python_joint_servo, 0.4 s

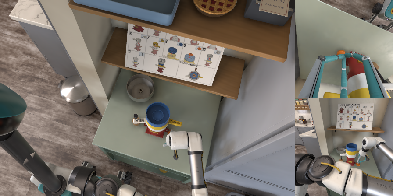R joints 116 104 -96 121 -90 85 121, 410 -434 104, 21 6 -98, 23 97 11, 0, tips 0 -3 200, 6 4 201, -7 4 200. Torso joints 194. Base. Camera 84 -379 1474, 37 9 -93, 23 -97 0
arm.servo_j([2.021, 1.823, -1.674, 2.117, -1.563, 1.490, 2.115])
arm.gripper.move(0.000)
arm.move_thumb(0.000, -0.003, 0.200)
arm.move_index(0.006, 0.004, 0.201)
arm.move_middle(-0.007, 0.004, 0.200)
torso.move(0.194)
base.move(0.000, 0.000, 0.000)

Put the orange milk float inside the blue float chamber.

arm.servo_j([1.989, 1.823, -1.712, 2.141, -1.629, 1.404, 2.252])
arm.gripper.move(0.021)
arm.move_thumb(0.000, -0.019, 0.199)
arm.move_index(0.017, 0.010, 0.199)
arm.move_middle(-0.017, 0.010, 0.200)
